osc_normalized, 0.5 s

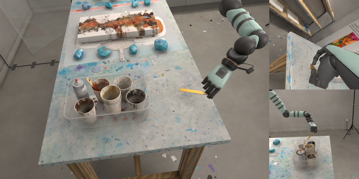R 471 266 943, 16 -30 -94, 98 12 13, 5, tips 15 31 108, 22 58 110, 5 44 65, -12 41 58, -27 39 52. Base. Camera 1082 447 1637, -46 -48 -75, -67 74 -6

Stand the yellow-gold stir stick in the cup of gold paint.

[0.201, -0.120, 0.274, 0.207, -0.036, -0.109, 0.99, 0.000, 0.000, 0.000, 0.000, 0.000, 0.000, 0.000, 0.000, 0.000, 0.000, 0.000, 0.000, 0.000, 0.000, 0.000, 0.000, 0.000, 0.000]
